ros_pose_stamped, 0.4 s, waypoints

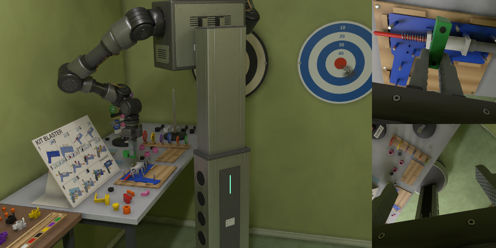R 591 -228 641, 0 0 -100, 0 -100 0, 110. L 194 268 114, 0 1 -100, 62 -78 0, 15. Base. Camera -1521 959 716, 84 -48 -25, -50 -87 -3
right_pose: {position: {x: 0.5911, y: -0.2282, z: 0.6414}, orientation: {x: -1.000, y: 0.000, z: 0.001, w: 0.000}}
right_gripper: {position: 0.1100}
left_pose: {position: {x: 0.1938, y: 0.2684, z: 0.1143}, orientation: {x: -0.945, y: -0.328, z: -0.001, w: 0.003}}
left_gripper: {position: 0.0149}
base: {forward: 0.0000, left: 0.0000, turn_left: 0.000}

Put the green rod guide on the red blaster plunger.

right_pose: {position: {x: 0.5908, y: -0.2277, z: 0.6415}, orientation: {x: -1.000, y: 0.000, z: 0.001, w: 0.000}}
left_pose: {position: {x: 0.1285, y: 0.3049, z: 0.0924}, orientation: {x: -0.927, y: -0.374, z: 0.001, w: 0.002}}
left_gripper: {position: 0.0094}
base: {forward: 0.0001, left: 0.0000, turn_left: 0.000}
